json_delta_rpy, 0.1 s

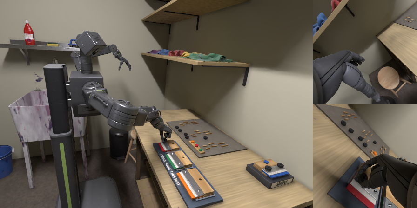R 441 -297 57, 0 0 -100, 100 -2 0, 2, tips 1 28 105, 24 48 105, 5 37 59, -8 35 53, -18 33 48. L 378 448 372, 0 0 -100, -100 0 0, 81, tips 13 10 103, 18 -89 104, 3 -90 105, -11 -90 102, -24 -88 86. Base. Camera 27 -1065 559, 39 87 -31, 92 -40 6

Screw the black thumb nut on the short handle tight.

{"right": {"grip": 0.00, "thumb": {"thumb_x": 1.2, "thumb_y": 0.9, "thumb_z": -1.0}}}
